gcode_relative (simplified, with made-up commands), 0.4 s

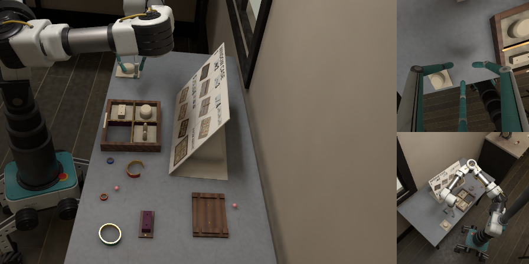R 429 -27 904, -1 0 -100, -91 -41 1, 56, tips 0 -34 199, 30 17 199, -30 18 200. Base. Camera 124 -1174 1707, 36 64 -68, 92 -38 12

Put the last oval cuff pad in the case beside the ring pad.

G91 G1 X1.6 Y67.5 Z-0.9 A-0.1 B-0.3 C4.3 S56.1
